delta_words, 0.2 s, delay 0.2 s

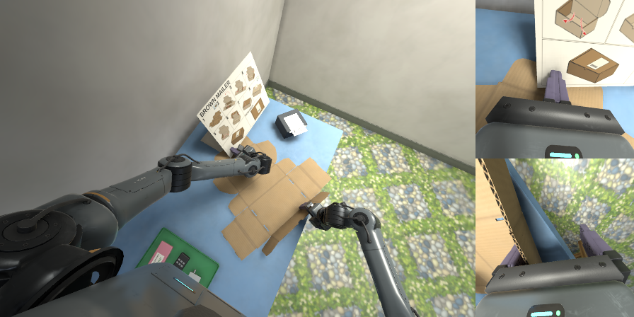R 330 862 56, -7 99 8, 62 11 -78, 94. L -23 834 368, -61 56 56, 67 -1 74, 0. Base. Camera 1673, 0 93 36, 100 0 0

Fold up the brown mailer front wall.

R right 1 down 1 near 1 tipaway 0 L down 1 tipaway 0 open 1
